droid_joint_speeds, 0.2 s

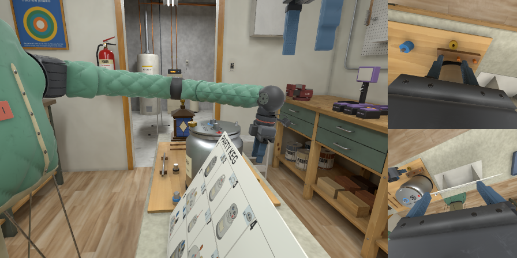R joints 118 36 -98 97 -67 97 -120, 766 -121 1223, 0 0 -100, 0 -100 0, 110. L joints 80 44 -83 95 88 -95 -127, 810 233 881, -13 0 -99, 4 -100 0, 43. Torso joints 605. Base. Camera 598 -498 1189, -2 96 -27, 100 2 1

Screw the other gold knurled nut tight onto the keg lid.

[0.00, 0.00, 0.00, 0.01, 0.00, -0.01, 0.00, 0.00, -0.19, -0.03, -0.06, -0.11, -0.12, 0.20, 0.20, 0.61, 0.006, 0.000, 0.000, 0.00]
